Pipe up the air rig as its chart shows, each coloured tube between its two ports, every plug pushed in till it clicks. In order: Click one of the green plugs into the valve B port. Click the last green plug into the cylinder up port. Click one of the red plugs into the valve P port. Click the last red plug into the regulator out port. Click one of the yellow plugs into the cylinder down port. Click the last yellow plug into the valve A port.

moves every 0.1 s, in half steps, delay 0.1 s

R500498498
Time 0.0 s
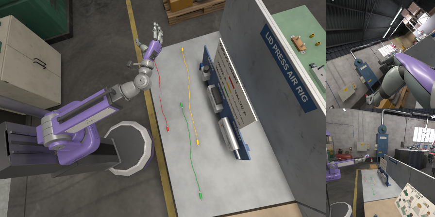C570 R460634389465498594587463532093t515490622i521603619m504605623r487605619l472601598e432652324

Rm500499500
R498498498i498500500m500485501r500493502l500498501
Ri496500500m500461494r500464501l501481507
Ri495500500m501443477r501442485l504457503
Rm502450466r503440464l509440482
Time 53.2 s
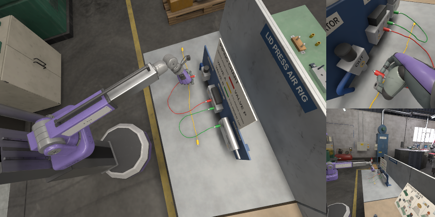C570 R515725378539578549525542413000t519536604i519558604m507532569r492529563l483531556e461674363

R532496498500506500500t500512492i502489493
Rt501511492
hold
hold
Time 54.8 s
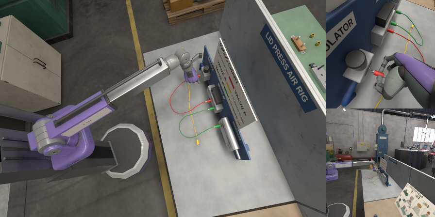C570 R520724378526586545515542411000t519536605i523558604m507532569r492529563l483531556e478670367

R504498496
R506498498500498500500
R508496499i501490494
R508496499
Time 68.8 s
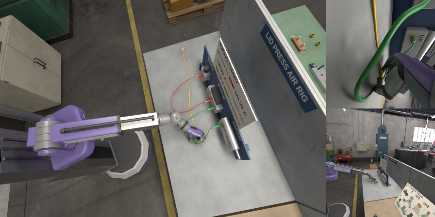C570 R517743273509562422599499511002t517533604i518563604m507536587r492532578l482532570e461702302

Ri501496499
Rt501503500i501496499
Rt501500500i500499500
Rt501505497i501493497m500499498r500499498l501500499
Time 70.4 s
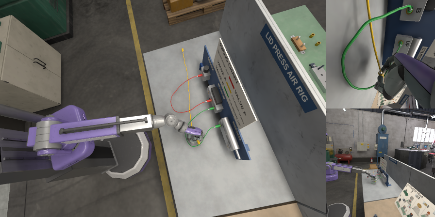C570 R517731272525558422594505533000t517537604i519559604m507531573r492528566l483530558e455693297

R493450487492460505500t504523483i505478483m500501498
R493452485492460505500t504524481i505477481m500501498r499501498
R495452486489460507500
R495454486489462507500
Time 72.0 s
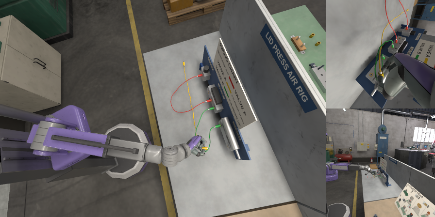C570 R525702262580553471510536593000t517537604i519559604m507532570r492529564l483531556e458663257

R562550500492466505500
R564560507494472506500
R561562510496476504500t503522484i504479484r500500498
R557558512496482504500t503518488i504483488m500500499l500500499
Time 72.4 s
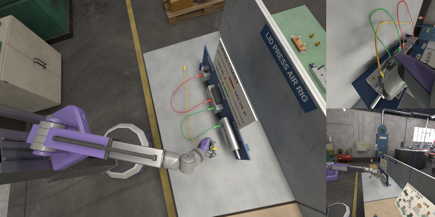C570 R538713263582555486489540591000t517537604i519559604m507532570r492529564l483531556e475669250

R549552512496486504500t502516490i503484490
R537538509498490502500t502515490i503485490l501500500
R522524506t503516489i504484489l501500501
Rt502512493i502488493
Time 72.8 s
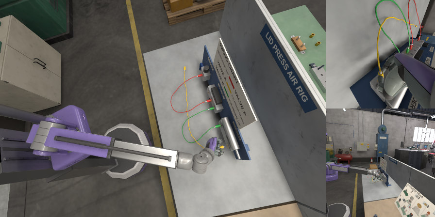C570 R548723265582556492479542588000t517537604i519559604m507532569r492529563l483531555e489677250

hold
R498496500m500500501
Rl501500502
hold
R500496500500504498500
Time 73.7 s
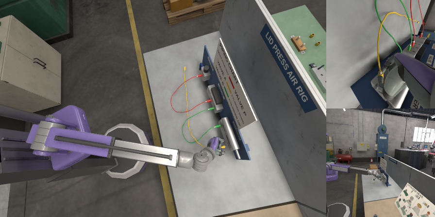C570 R549723265583555488485542589000t517537604i519559604m507532570r492529564l483531556e489679251

R510496503
R510498503
R510498501
R512500501t502515491i503486491r500500499
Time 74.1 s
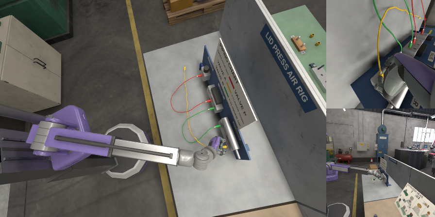C570 R551723265583554485489542590000t518537604i519559604m507532570r492529564l483531556e490679253

R514500503t502517489i504484489
R516500503t502520487i504482487
R518500503t502522485i504481486
R518502503t502524483i505479485
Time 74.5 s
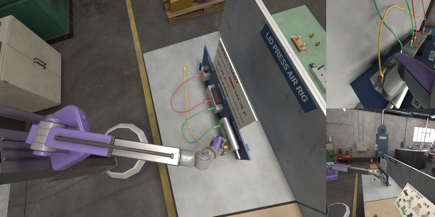C570 R553723265583554485488542590000t519536604i519558602m507532570r492529564l483531556e492679253

R518502503t502526481i505479484
R516502501t502525482
R512502501
hold
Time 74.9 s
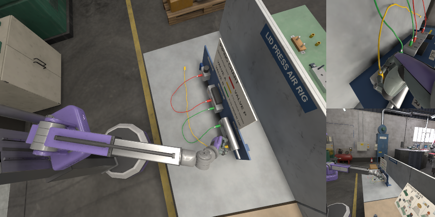C570 R554723266583554486488542590000t519536604i519558602m507532570r492529564l483531556e493679253

hold
R504500500
R496500498t501520487i504483489l500500501
Rt500507496i501494497r500500499l500500501
Rt500500499i500500499r500500501l501500500
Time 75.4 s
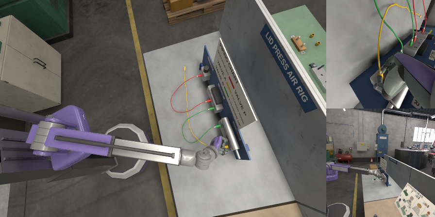C570 R553723266583553485489542590000t519536604i519558603m507532570r492529564l483531556e492679253

Rt500499500i500501500r500500501l501500500
Rt500499500r500500499
Rt500498500i500500499r500500499
R496496500t500496499i500502500
R488484497t500492501i499507501m500500504r500500503l500499503
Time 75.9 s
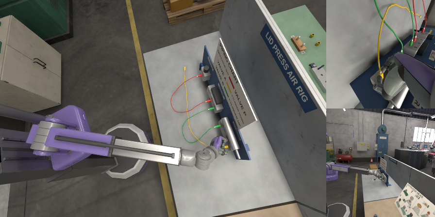C570 R553723266583554485489542590000t519534604i519560603m507532570r493529564l483531556e492679253

R474470494t499493500i499509502m500501507r499500503l499500509
R451454488i499505502m500500509r499501509l500500507
R431448485t498499499m499502510l500502510
R427452485m499503509r500501504
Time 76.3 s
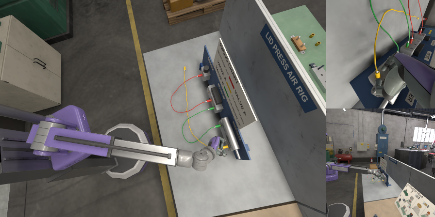C570 R550719265583553485489542590009t519527604i518568604m507533575r492529568l482530561e487675252

R437462487t499501500r500501503
R463480491r500501503
R486492495m500501502l500501502
Rr499501502l500501502
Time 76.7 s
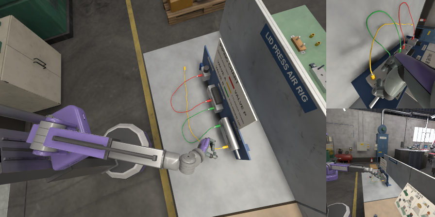C570 R536710262583553485489542590010t517527604i518569605m506535585r492531576l482532569e475668250

R500498500m500501501
hold
R495498510504504502500
R492498527510510505500
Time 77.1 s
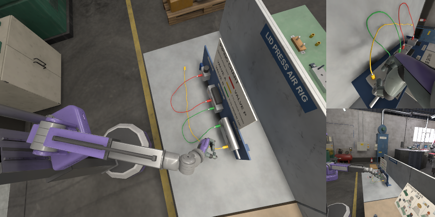C570 R536710262583554485489542590010t517527604i518569605m506536586r491532578l482532570e475668250

R486500549515516509500
R483502569519522513500
R480502581523528516500
R480502585525528516500
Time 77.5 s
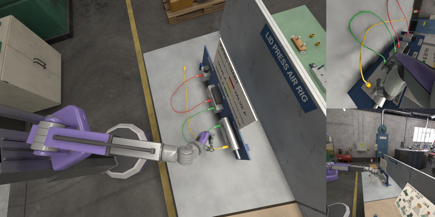C570 R534711273576562481498531595010t517527604i518568605m506536586r491532578l482532570e473668257

R478502583525528514500
R478504583525528516500
R480504581525528516500
R480502581525528516500
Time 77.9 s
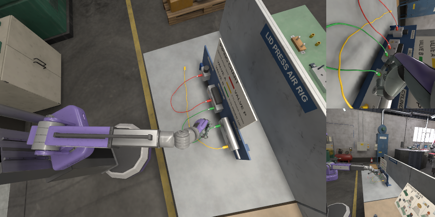C570 R529713290565573479515515598010t517527604i518568605m506536586r491532578l482532570e470669272

R480502581525528514500
R480502581525528514500
R480504581525528516500
R480504579525528516500
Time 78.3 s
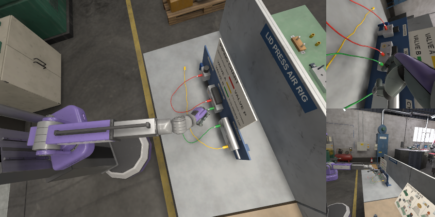C570 R525714306552583480534501594010t517527604i518568605m506536586r491532578l482532570e467669285

R480504581525528516500
R478504581525528516500
R478504579525528516500
R480504579525528514500
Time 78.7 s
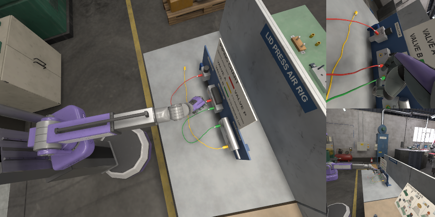C570 R520715323539591486553491584010t517527604i518568605m506536586r491532578l482532570e465670299

R480504579525528514500
R480504579525528516500
R480504577525528516500
R478504579527528516500
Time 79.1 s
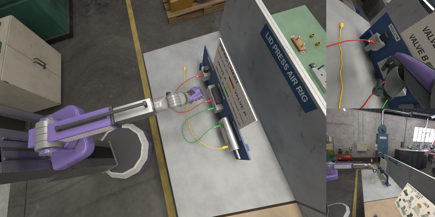C570 R516717340527596495570484570010t517527604i518568605m506536586r491532578l482532570e462671311

R478504579525528514500
R480504577525528514500
R480504577525528516500
R478504577525528516500
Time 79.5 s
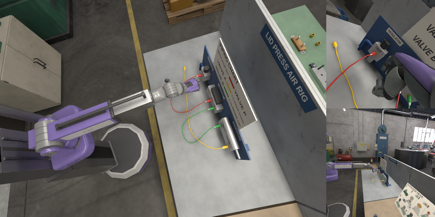C570 R512718357517598508584481551010t517527604i518568605m506536586r491532578l482532570e459672324

R478504579525528516500
R478504577525528516500
R480506577527528516500
R478506579527528516500
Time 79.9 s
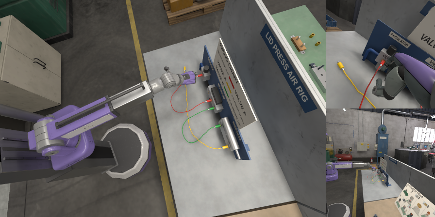C570 R508720373508597523594485530010t517527604i518568605m506536586r491532578l482532570e456674337

R478508577525528514500
R479510575525530516500
R481522569525528516500
R484540561523526514500
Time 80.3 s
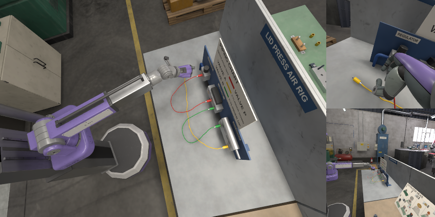C570 R504722388505593537599491511010t517527604i518568605m506536586r491532578l482532570e453677350

R489550545521524512500
R494550528515518509500
R497536512510510507500
hold
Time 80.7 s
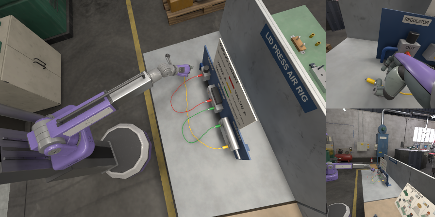C570 R502732399504587549600500493010t517527604i518568605m506536586r491532578l482532570e451685359

R500500498
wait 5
R498496496
hold
hold
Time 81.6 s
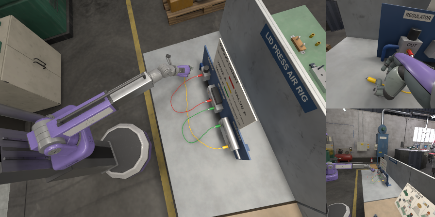C570 R502733399503587550600501492010t517527604i518568605m506536586r491532578l482532570e451687359

hold
R500508506
R499520514500498498500
R498530522
R498536522
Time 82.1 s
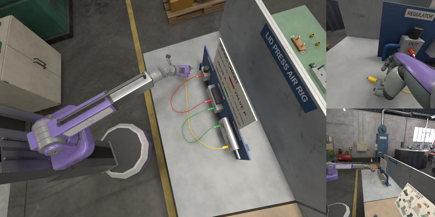C570 R502735401504586550600500493010t517527604i518568605m506536586r491532578l482532570e451689360

R499534518
R499528508
R498520502
R498514500t500502500i500498500
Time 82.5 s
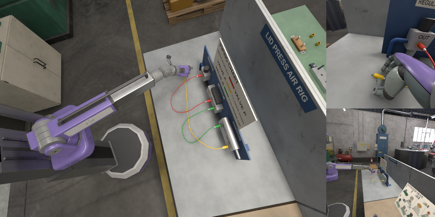C570 R502742405504587550600500493010t517527604i518568605m506536586r491532578l482532570e452696364

R500508498t500505500i500495500
R500504498
R498504498i500496500
R498506498i501496500
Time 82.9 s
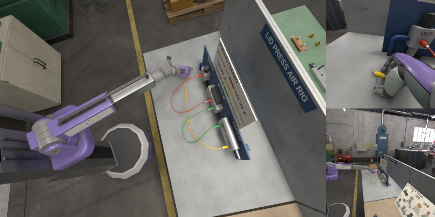C570 R502744405504586550600500493004t518531604i518565605m506536586r491532578l482532570e452697364

Rt500501500i501496499
Rt500502500i501496499
Rt499503501i500496500
Rt499502501i499500501
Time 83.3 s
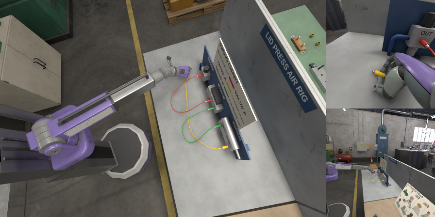C570 R502744405504586550600500493000t519533603i519560604m506536587r491532578l482532570e452698364

Rt500507497i501493496m500499498r500499498l501500499
Rt501515492i503486490m500498496r500499496l501499496
Rt502520488i505481486m500498496l502499496
Ri504482487m500498496r500499496l502499496
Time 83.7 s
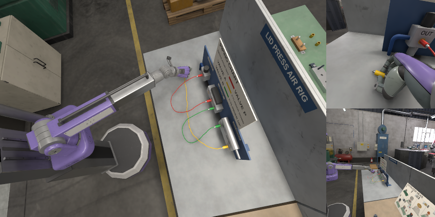C570 R502745405504586550600500493000t519535603i519558603m506535585r491531577l482532569e452698364

Rm501498496r500499496l502500496
Rt501520488m501499496r500499496l501499496
Rm500499496r500499496l501499496
R500496500t502523484i505480484m500499496r500499496l500499496
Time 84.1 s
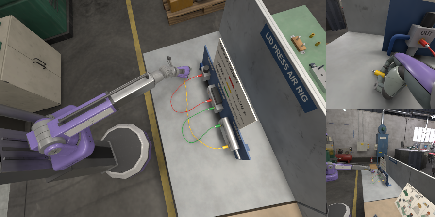C570 R502745405504586550600500493000t519536604i519557603m507533580r491530573l484531563e452698364

R500486498500502500500t502523483i505479483m500499496r500499496
R501464492500510500500m500499496r500499496l500500498
R497438482500520500500t501520486i504482487m500499496r500500496l501501498
R496424466500528500500t500516489i503485490m500499496r500500496l501500497
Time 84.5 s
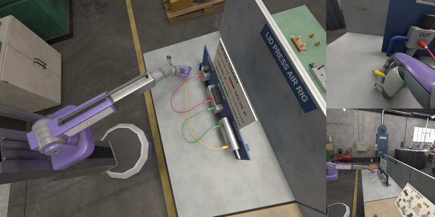C570 R502742404505587550600500490000t519536604i519557603m507532575r492529568l483530559e451695364

R498424450500534498500t500512492i502488493m500500496r500500496l500501498
R501430436500540498500t501514490i503486490r500500496
R499432428500542500500t502517488i503483488m500501498
R499438426500542500500t502519486i503481486m500501500l500500501
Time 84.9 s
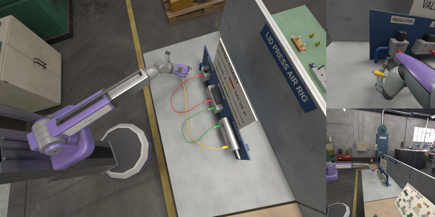C570 R502727396517586548595499468000t518536604i520558604m507532570r492528564l483531555e446683362

R501438424498542500500t503521484i505480484
R501444424498542500500t503523481i505478481
R504448420500542500500
R508458418500542500500
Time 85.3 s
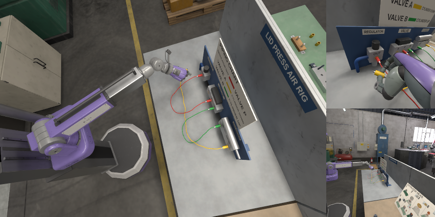C570 R503715381529587541582500442000t518536604i519558603m507532570r492528564l483531555e443672359

R514470415500542500500i505479482
R518482411498542500500
R523492409498540500500
R526500412500542500500
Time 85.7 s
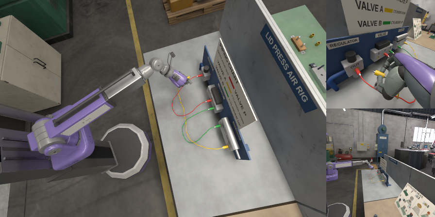C570 R505709364540586531562500421000t518537604i519558603m507532570r492528564l483531555e445667354

R530506414500542500500
R541520431500538502500
R555540454498532502500
R564554481498526500500
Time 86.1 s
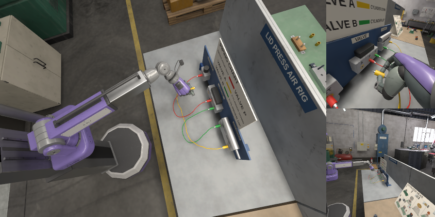C570 R512710347547586519537500407000t518537604i519558603m507532570r492528564l483531555e454668349

R562558498498518500500t503521483i505480484
R554550506500510500500t503521484i505481485l501500501
R540536507500504500500t502517488i504484489m500500499
R524518504t502519486i504482487
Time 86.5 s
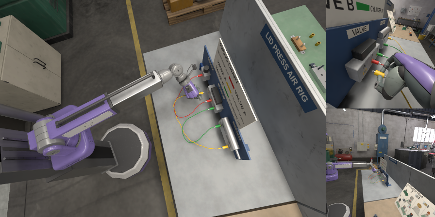C570 R525722345548587512524499403000t519537604i519558603m507532570r492528564l483531555e469678353

R510506501500502500500t501515489i503485490
Rt501511492i503489493r500500498
Ri502489493
Rr500500499
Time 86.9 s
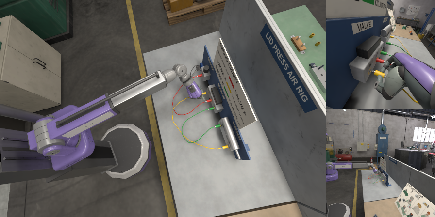C570 R528724346549587511523499403000t519536604i519558604m507532569r492528564l483531555e472680354

hold
hold
hold
R500498498500498502500
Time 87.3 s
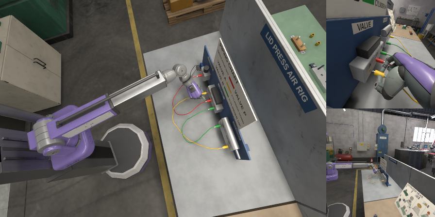C570 R528724346549587511523499403000t519536604i520558604m507532569r492528564l483531556e472680354

R504500500499498508500
R508500501497498510500
R510498501497498508500
R510498501
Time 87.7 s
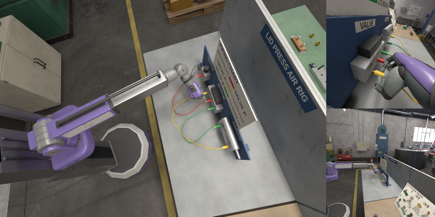C570 R529725346545589511524499403000t519536604i520558604m507532569r492528564l483531556e475680355

R510498501
R510498501t501512492i501487491m500500501
R512498503t502514491i502485490
R516500505t502517489i502483488
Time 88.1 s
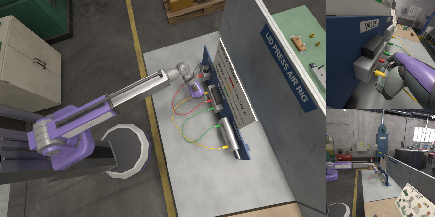C570 R531725346543590510524499403000t519536604i520558604m507532569r492528564l483531556e477680355

R516502505t503519487i504481486
R516502505t504521485i505480484
R514502505t504523483i505478482
R512502505
